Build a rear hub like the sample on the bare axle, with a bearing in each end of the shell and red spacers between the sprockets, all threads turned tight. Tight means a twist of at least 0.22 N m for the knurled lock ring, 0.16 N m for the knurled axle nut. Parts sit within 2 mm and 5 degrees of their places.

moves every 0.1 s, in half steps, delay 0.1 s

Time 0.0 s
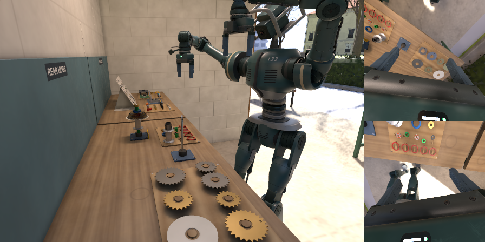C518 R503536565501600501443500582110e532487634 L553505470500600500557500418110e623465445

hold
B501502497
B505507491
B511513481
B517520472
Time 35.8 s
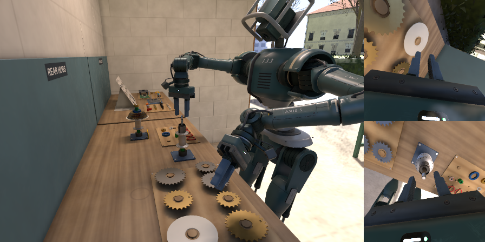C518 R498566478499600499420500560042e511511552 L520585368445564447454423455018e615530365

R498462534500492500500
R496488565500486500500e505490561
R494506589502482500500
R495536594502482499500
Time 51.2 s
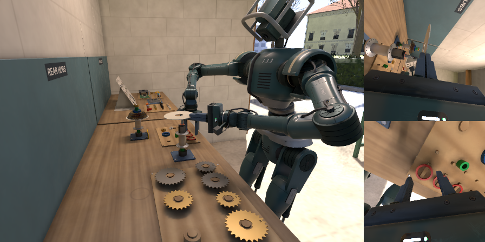C518 R510607522500600500414500551055e521528592 L506563462412503547497400500001e592545372

L503514528500510502500
L501512511
hold
hold
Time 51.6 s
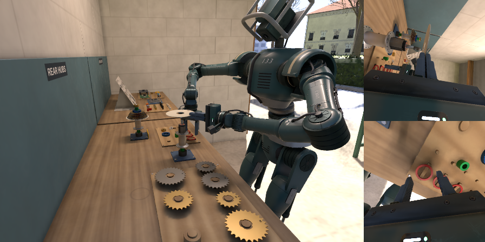C518 R510607522500600500414500551055e521528592 L507565470417500556500400500001e588549375

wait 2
L506508500500500502500
L513518499
L511536499e509518504
L504548499e506524508
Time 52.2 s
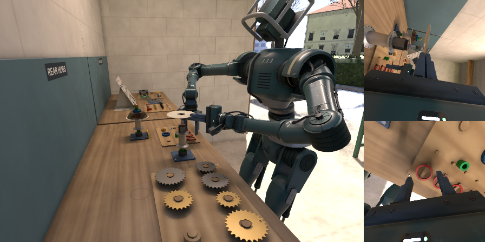C518 R510607522500600500414500551055e521528592 L508566470417500555501400501001e589550375

L500550502e504526509
L500540502
L500528500
L500520500
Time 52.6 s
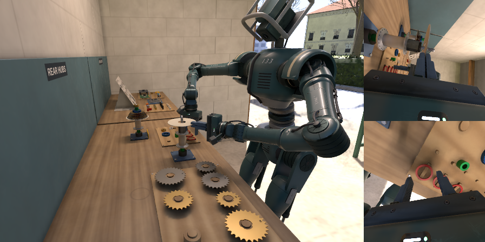C518 R510607522500600500414500551055e521528592 L508576470417500555501400501001e590555377

L500512500
hold
hold
hold
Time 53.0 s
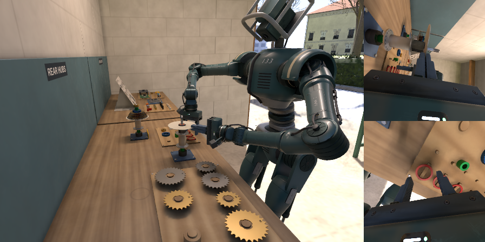C518 R510607522500600500414500551055e521528592 L508579470417500555501400500001e591557377

L500502500
L500506500
L500510500
L500512500
L500512500
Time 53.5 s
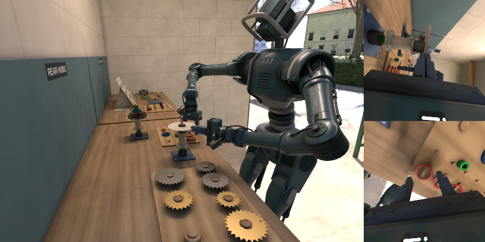C518 R510607522500600500414500551055e521528592 L508580470417500555501400501001e591557377

L500512500
L500510500
L500510500
L500510500
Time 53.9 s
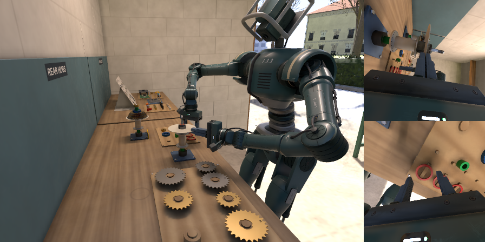C518 R510607522500600500414500551055e521528592 L508582470417500555501400501001e591559378

L500512500
L500512500
L500512500
L500512500
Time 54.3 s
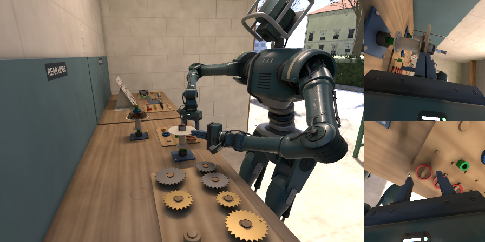C518 R510607522500600500414500551055e521528592 L508585470417500555501400501001e592560379

L500510500
L500508500
L500506500
hold
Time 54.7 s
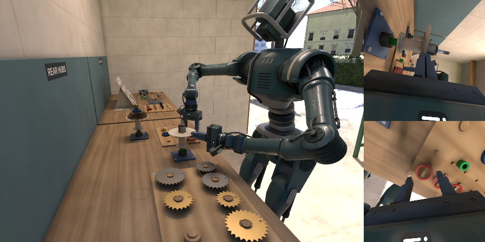C518 R510607522500600500414500551055e521528592 L508587470417500555501400500001e592561379

hold
L500502500500500500512
hold
hold
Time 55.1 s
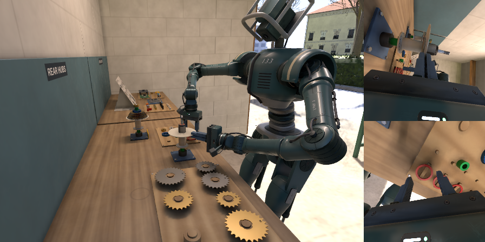C518 R510607522500600500414500551055e521528592 L508587470417499555501400500007e592561379

hold
hold
L513498491
L528500480
L537502468501496494500
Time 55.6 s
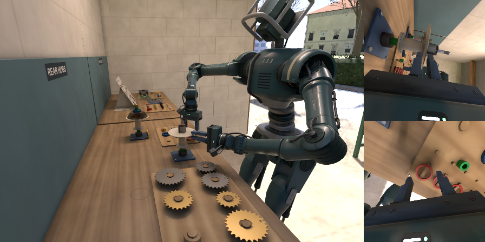C518 R510607522500600500414500551055e521528592 L509587470417499555501400500013e593561379

L533504459501492486540e535470474
L509510455502484474540e517468480
L478514455503474462540e487466486
L461518457503470453540e462462495
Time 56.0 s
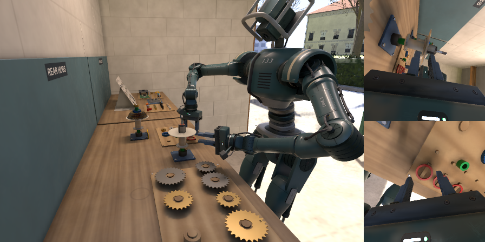C518 R510607522500600500414500551055e521528592 L515588461414507550491400499025e599556374

L455522458505468448540
L455526458505466446540
L455528456504464441540
L454526452505462439540
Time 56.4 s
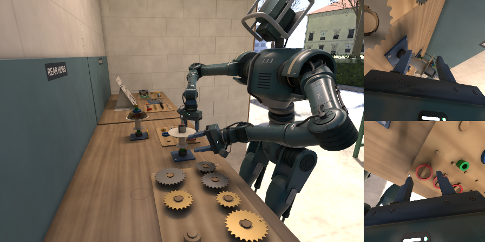C518 R510607522500600500414500551055e521528592 L506592453413537531458410489061e590548374

L454526452505460437540
L455526450506458435500e425438529
L456526452506458434500e428442534
L458522453506458434500
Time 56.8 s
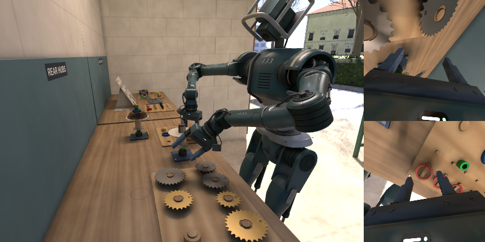C518 R510607522500600500414500551055e521528592 L497597444428568513432432473092e576536377

L460520455506458434500
L461518457506460435500
L466516463506464442500
L471512468506468450500
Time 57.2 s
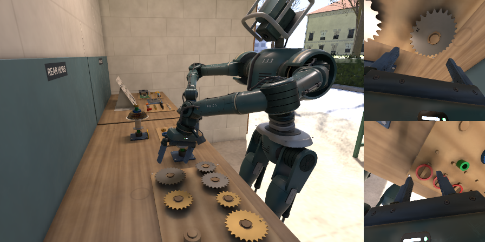C518 R510607522500600500414500551055e521528592 L487602432471596499420475445110e561530388

L479508476503476464500
L485504484501484478500
L494502490500492490500
hold
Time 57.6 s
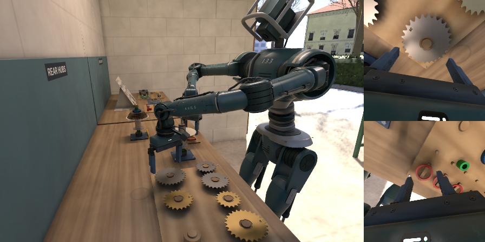C518 R510607522500600500414500551055e521528592 L482604428499600500427499431110e551532400

hold
hold
L497516503
L496532509500500502500
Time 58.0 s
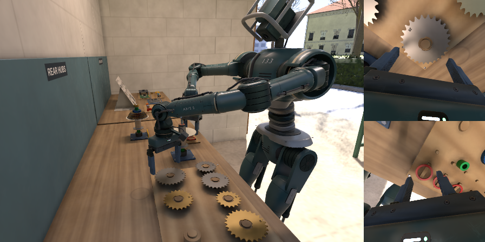C518 R510607522500600500414500551055e521528592 L482604427500600500428500431110e551532401

L496538507
L497530503
L500520498
L505510497
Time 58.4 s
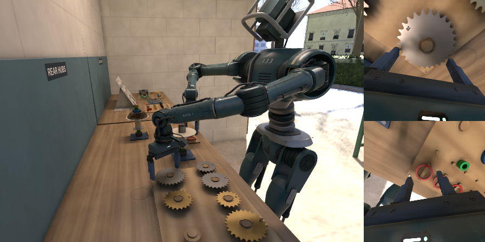C518 R510607522500600500414500551055e521528592 L482610428500600500428500431110e550536403

L505502495
hold
hold
hold
L500500500500500500460
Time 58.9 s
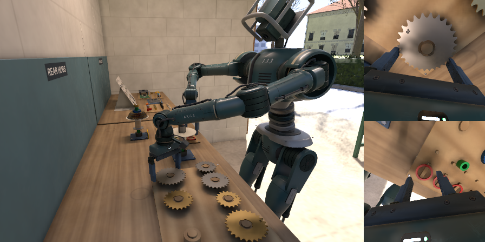C518 R510607522500600500414500551055e521528592 L482612428499600500428500431110e551536402

L500500500500500500460
L500500500500500500490
L500500500500500500490
L500500500500500500490
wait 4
L500480500
L500456500
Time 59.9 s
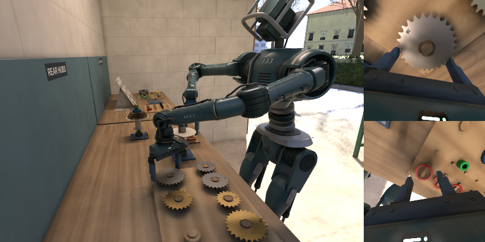C518 R510607522500600500414500551055e521528592 L482612428499600500428500431108e551536402

L500424508e501454488
L503404519500500500490
L509400539498498500490
L513408557500498500490
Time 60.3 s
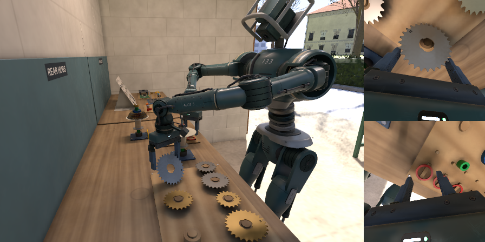C518 R510607522500600500414500551055e521528592 L482601429499600500428499431103e551529400

L513420563500498500460
L509452539500498498460
L503486513500500498460
R500500500 L500502500500500500460
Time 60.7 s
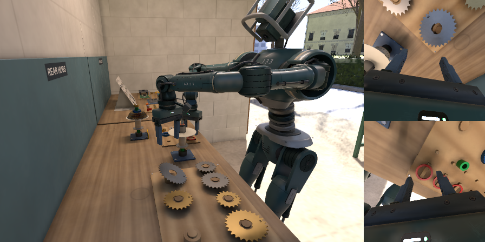C518 R510607522500600500414500551055e521528592 L485581440499600500429499429071e550521401

L500502500500500500460
L500500500500500500460
L500500500500500500460
L500500500500500500465
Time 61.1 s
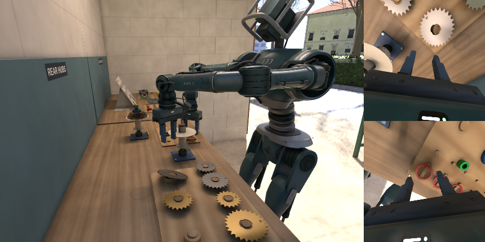C518 R510607522500600500414500551055e521528593 L485582440499600500429499429035e550521401

hold
hold
hold
L500506498499488504540
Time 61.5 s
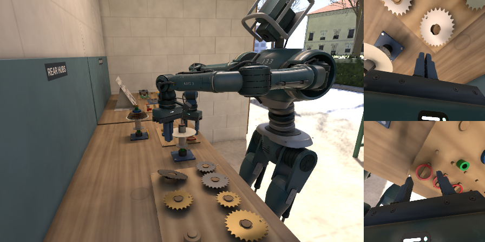C518 R510607522500600500414500551055e521528593 L485582440499600500429499429000e550521401

L501512494500472506540
L501518486501452511540
L500522482502438515540
L503526480502430517540
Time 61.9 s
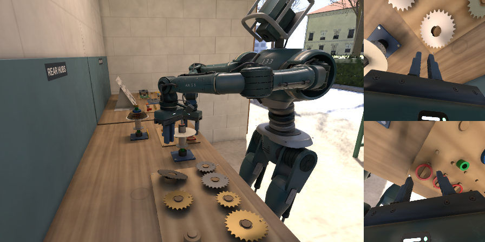C518 R510607522500600500414500551055e521528593 L485584439495600499444497417020e551522399

L503528480500426516540e514502479
L503526480500426516540
L503524480502426517540
L503528478502426515540
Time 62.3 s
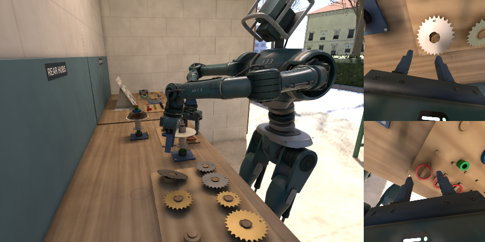C518 R510607522500600500414500551055e521528593 L485589435484599494493493400056e555524394

L503528478502426517540
L503526478502426517536
L506526477502426517500e500510500
L506526477502426517500
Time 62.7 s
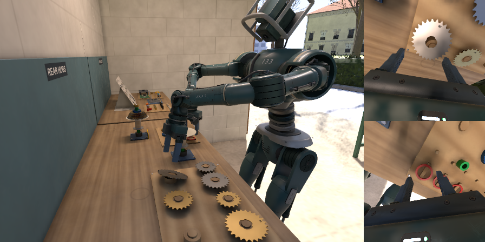C518 R510607522500600500414500551055e521528593 L486595430478596485546497411092e557527392

L505526479500428516500
L505526481501432515500
L505520481501438515500
L505516487501456511500
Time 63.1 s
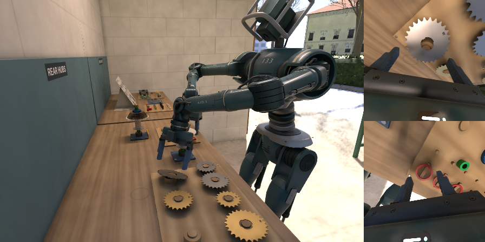C518 R510607522500600500414500551055e521528592 L487600426478594474584505446110e556531393

L504508493500472506500
L501504496
L500500500500496502500
L500500500
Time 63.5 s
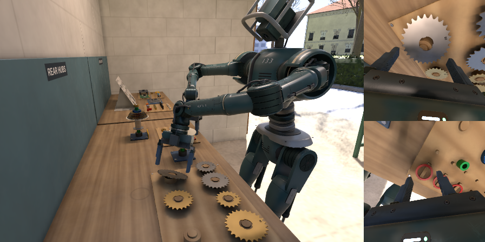C518 R510607522500600500414500551055e521528592 L488603424479593469594510467110e556533394

hold
hold
hold
L494512492e500498500
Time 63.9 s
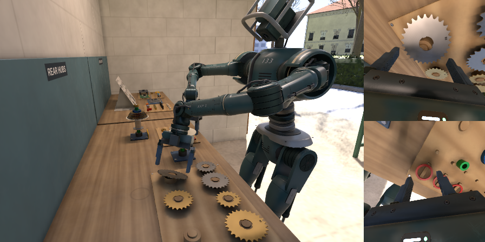C518 R510607522500600500414500551055e521528592 L488603424479593469594510467110e556533394

L489524485502502499500
L490530483
L495528488
L497520497
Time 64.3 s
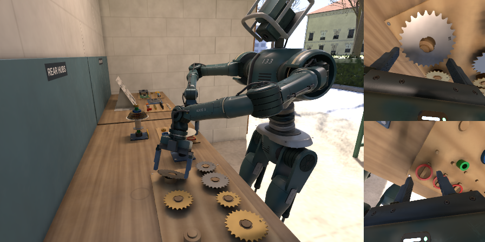C518 R510607522500600500414500551055e521528593 L486607421479593470594510467110e556534394

L500510502
L501504502
L501502502
hold
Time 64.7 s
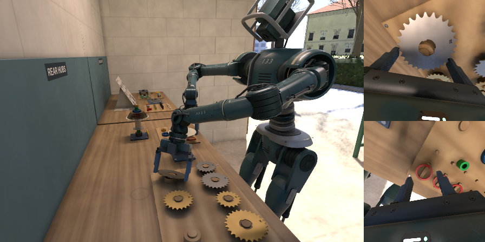C518 R510607522500600500414500551055e521528593 L486610421479593470594510466110e556536394

hold
L500500500500500500460
L500500500500500500460
L500500500500500500460
hold
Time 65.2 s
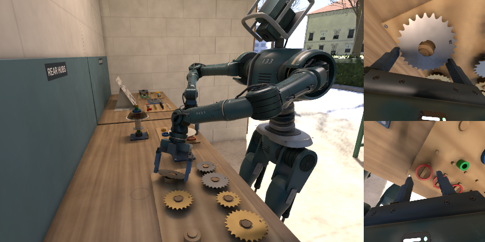C518 R510607522500600500414500551055e521528593 L486610421479593470594510466108e556536395

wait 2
L500476500
L500450500
L498416500e500456490
L500398500500500500490e503446488
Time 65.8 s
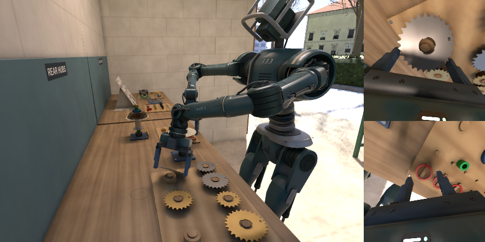C518 R510607522500600500414500551055e521528593 L486603421479593470594510466105e556534394

L500384502500500500490e505444489
L501386502500500500460e503446495
L501414502500502500460
L500458502500502500460
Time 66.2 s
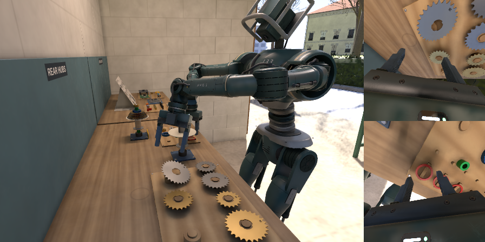C518 R510607522500600500414500551055e521528593 L486579421478593470593511466081e557522391

L500492500499500498460
L500502500499500498460
L500502500500500500460
L500502500500500500460
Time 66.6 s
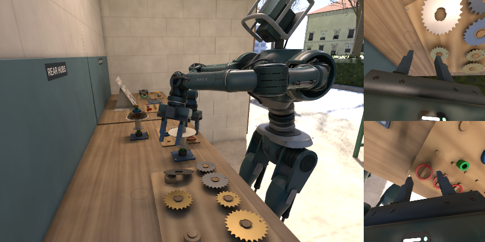C518 R510607522500600500414500551055e521528593 L486577422479593470593510465045e557520391

L500500500500500500460
hold
hold
hold
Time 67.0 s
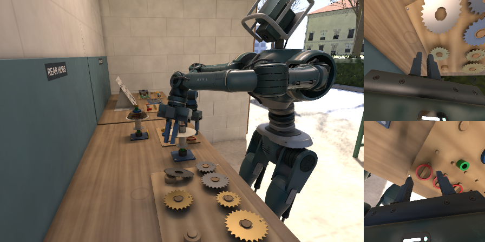C518 R510607522500600500414500551055e521528593 L486577422479593470593510465009e557520391

hold
hold
hold
hold
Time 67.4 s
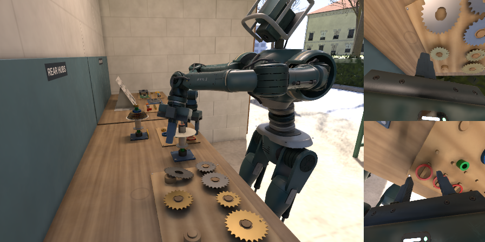C518 R510607522500600500414500551055e521528593 L486576422479593470593510465000e557520391

hold
hold
hold
L506518508500506498500
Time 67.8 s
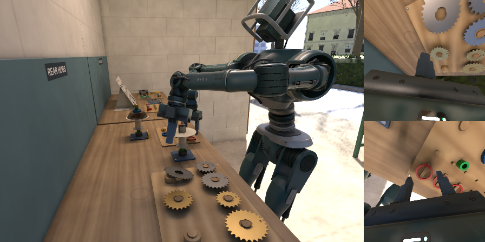C518 R510607522500600500414500551055e521528593 L486576422479593470593510465000e557520391

L515542516503514497500e503510495
L522572526503524495500
L529590534505532495500
L532598537506534493500
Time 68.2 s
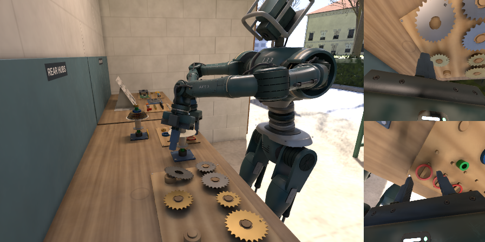C518 R510607522500600500414500551055e521527592 L490587426478594474588508454000e558522391

L531588532505532495500
L522564526503524497500
L515540516503514497500
L506518510
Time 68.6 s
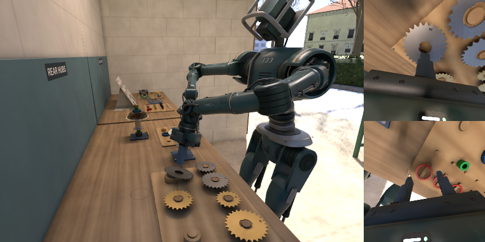C518 R510607522500600500414500551055e521528592 L495603432477596482578507437000e560531390

L501506502500502500500
L500500500e498494501
Le500492498
hold
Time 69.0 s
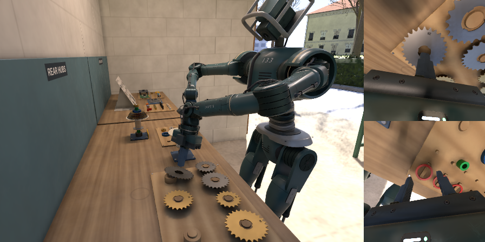C518 R510607522500600500414500551055e521528592 L496605432477596482577507436000e559532390

L500502500
L497512497
L493524496502500500500
L493528494
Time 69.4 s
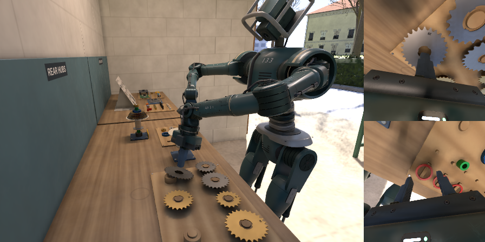C518 R510607522500600500414500551055e521528592 L495607432477596483577507436000e559532390

L493526494
L495520497
L497514497500502500520
hold
